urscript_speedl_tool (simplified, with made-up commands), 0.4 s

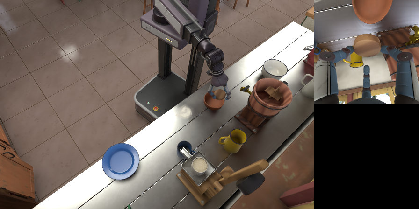R 354 969 677, 33 90 -28, 94 -33 5, 67, tips 0 -42 147, 38 23 147, -32 19 146. Camera 1186, -1 84 54, 100 1 0

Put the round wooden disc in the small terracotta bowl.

speedl(in_tool([0.101, 0.044, -0.017, -0.02, 0.02, -0.09]), a=5)
rq_move(169)
set_thumb([0.000, 0.011, -0.002])
set_index([-0.013, -0.009, -0.004])
set_middle([0.012, -0.009, -0.003])
